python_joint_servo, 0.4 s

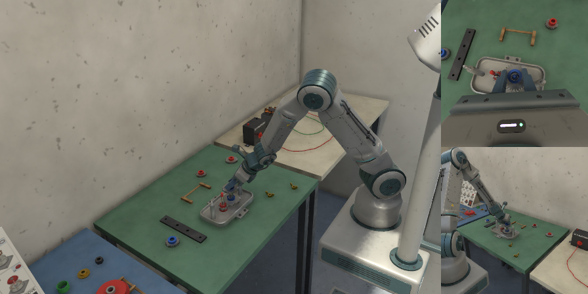R joints -41 31 -32 127 142 21 45, 582 130 102, 64 16 -75, 25 -97 0, 31. Torso joints 559. Base. Camera -165 1069 970, 55 -66 -50, -79 -60 -7
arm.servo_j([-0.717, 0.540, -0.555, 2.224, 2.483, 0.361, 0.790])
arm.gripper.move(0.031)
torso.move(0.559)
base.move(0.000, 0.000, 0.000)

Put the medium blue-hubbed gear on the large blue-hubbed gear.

arm.servo_j([-0.737, 0.622, -0.578, 2.228, 2.546, 0.438, 0.764])
arm.gripper.move(0.000)
